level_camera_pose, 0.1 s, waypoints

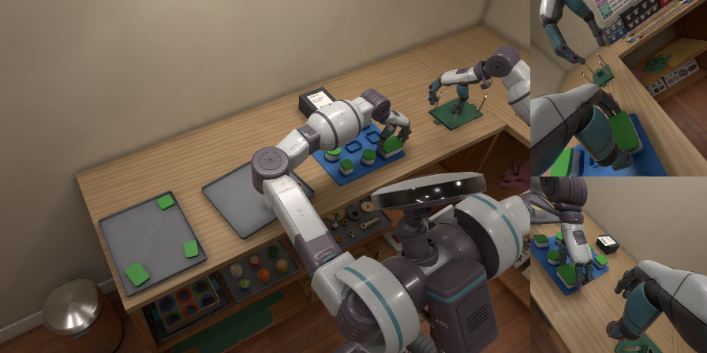R 645 1056 1247, 0 100 0, -76 0 65, 62, tips 21 16 153, 33 99 155, 9 99 155. L 463 1186 1180, 0 100 0, -86 0 -51, 82, tips 20 -6 153, 33 -108 154, 9 -109 154. Base. Camera 1248, -1 76 65, 100 1 0
R661764562500600500424500565062t500500500i500500500m500500500 L616796545500600500414500449082t500500500i500500500m500500500 B500500500

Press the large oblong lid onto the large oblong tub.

Rt500499500i500501500m500501500 L616799545500600500414500449066t503467497i499518499m500516498
